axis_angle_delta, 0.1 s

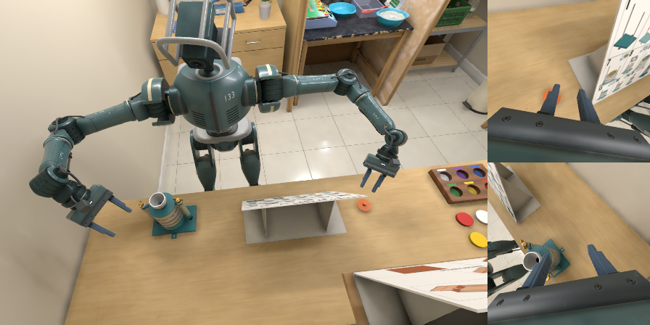R 488 -323 322, 24 44 -87, 88 -47 0, 70. L 407 561 146, 50 -40 -77, -60 -80 3, 34. Base. Camera 783 64 983, -56 2 -83, 12 99 -6

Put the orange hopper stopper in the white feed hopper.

right position: 0.0 0.1 -0.1; rotation: -0.12 0.12 -0.99 0.5
left position: 1.7 1.9 -4.9; rotation: 0.01 -0.37 0.93 4.3
base: 0.0 0.0 0.0
